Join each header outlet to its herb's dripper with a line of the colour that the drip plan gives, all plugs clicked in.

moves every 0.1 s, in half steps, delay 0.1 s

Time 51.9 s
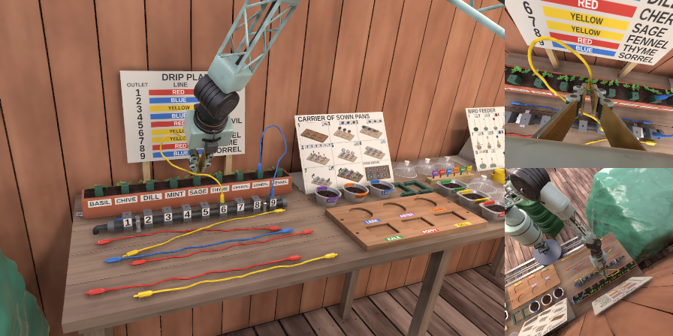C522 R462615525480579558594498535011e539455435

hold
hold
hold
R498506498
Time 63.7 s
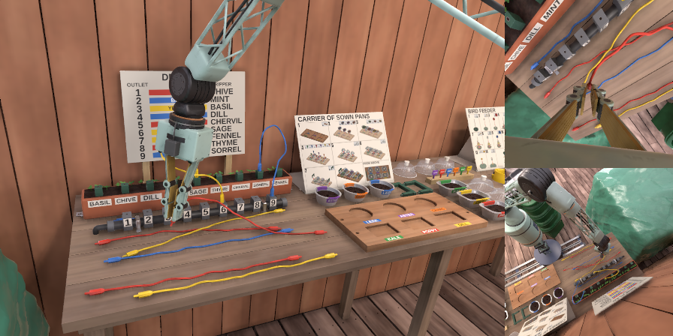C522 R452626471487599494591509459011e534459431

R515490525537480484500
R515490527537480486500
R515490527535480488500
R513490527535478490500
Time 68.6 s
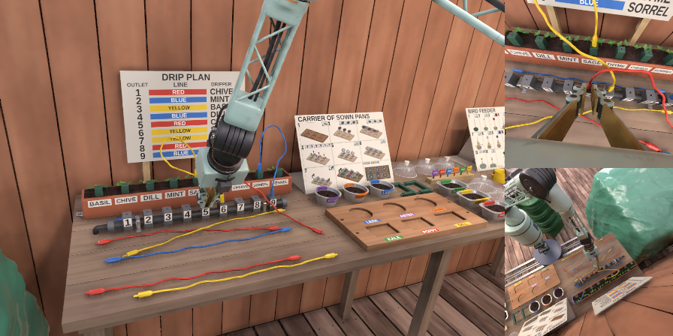C522 R471633501477580556594502535011e533459428

hold
hold
hold
hold
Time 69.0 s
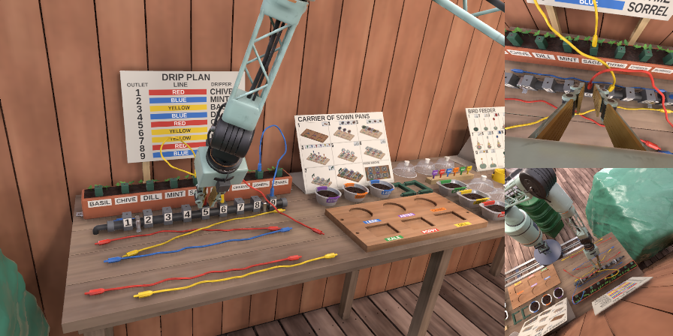C522 R470633501477580556594503534023e533458428

R502494498
R509474486
R517452475502498498500
R529436473508496490500
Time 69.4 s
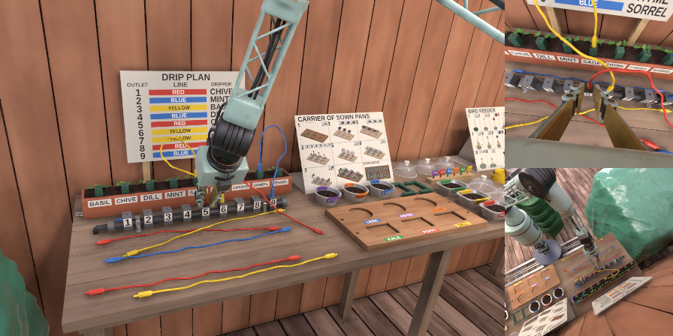C522 R471631500477580556594503534023e534456427

R537436480515494483500
R537446490519494475500
R536456498522496467500
R534466504522498463500
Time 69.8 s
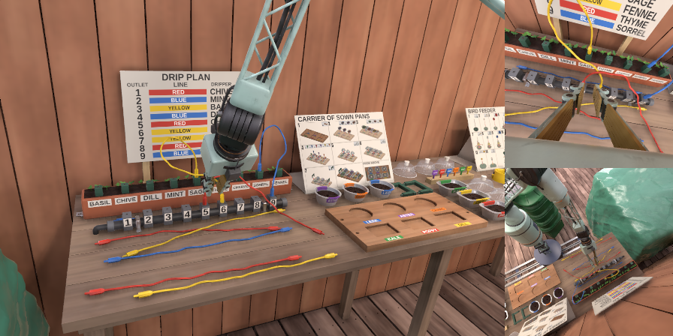C522 R478618496481576562592491539023e537446420

R538468504520500461500
R540470506518502461500
R542476506514504459500
R544484508512506457500
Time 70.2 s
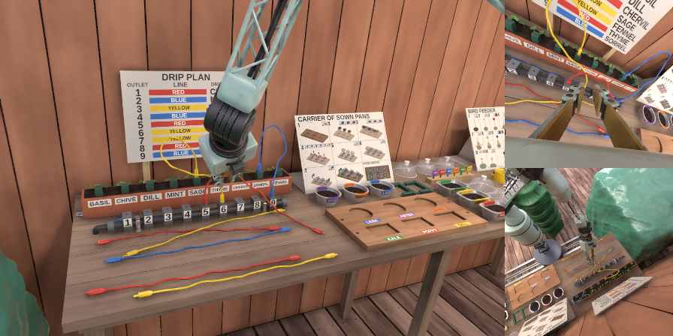C522 R485611496497570571585464539023e534445414

R546488506508508458500
R546496506504510458500
R548500508500512458500
R548506508496512458500
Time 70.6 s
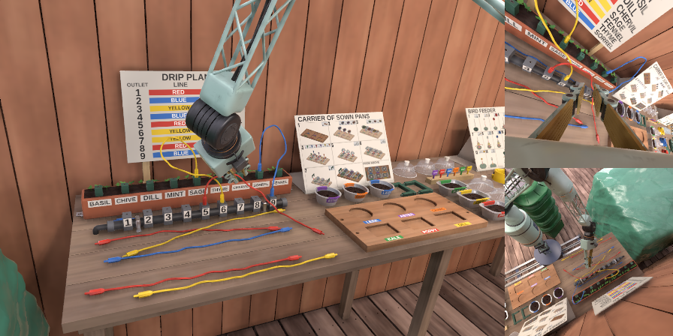C522 R495608498519564574572439534023e530450412

R546510506492514460500
R544512504488516463500
R542516504484516465500
R542518506480516467500
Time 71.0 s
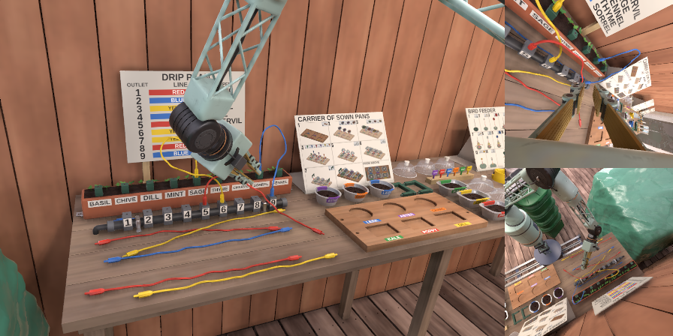C522 R504609499542560568556424533023e526458415

R540520506477516471500
R538520506475516475500
R538518506473518477500
R534518504469518478500
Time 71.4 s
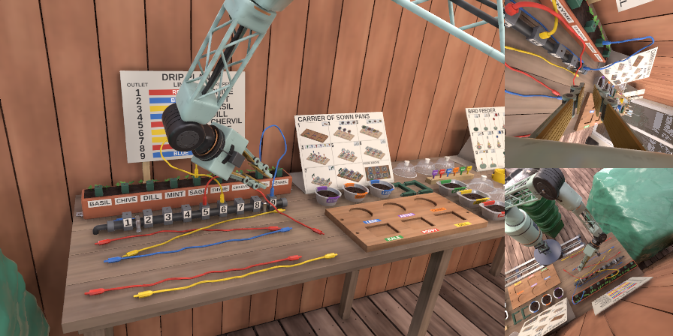C522 R512612500561559552543420541023e524468423

R534520504467516482500
R532520504467516486500
R532518506466516490500
R530520505464516492500
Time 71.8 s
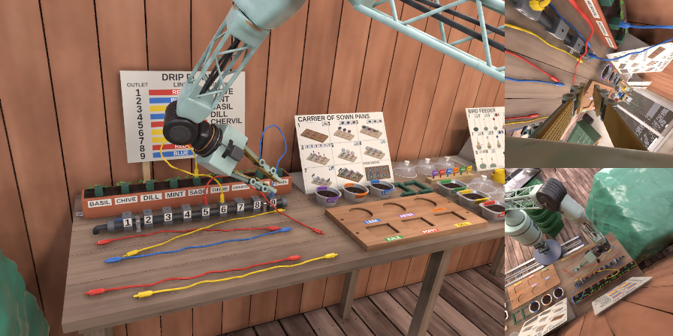C522 R519616501574560531538426555023e525478434

R530518503462514494500
R528518503462514498500
R526518503462514500500
R526518503462514502500
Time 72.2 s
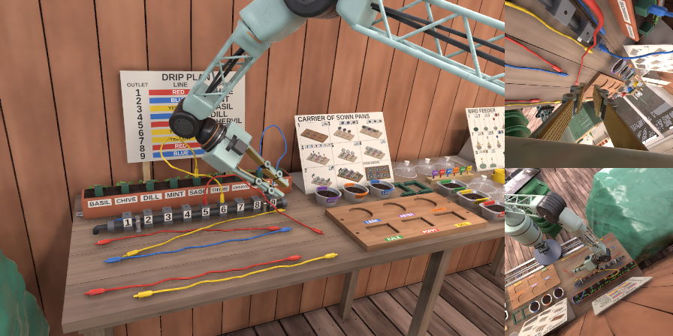C522 R525620502578562507541441569023e529487446

R526520503462512504500
R526520503462512506500
R524520503464512506500
R522522503464512508500
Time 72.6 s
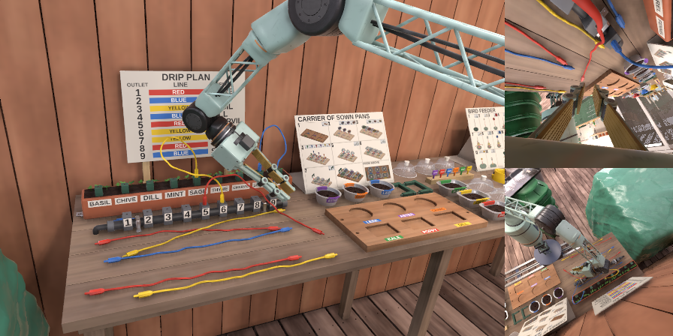C522 R530623502576563483549462579023e535495458

R522522503463512510500
R526526505463512512500
R530534503465510512500
R532540504474508509500
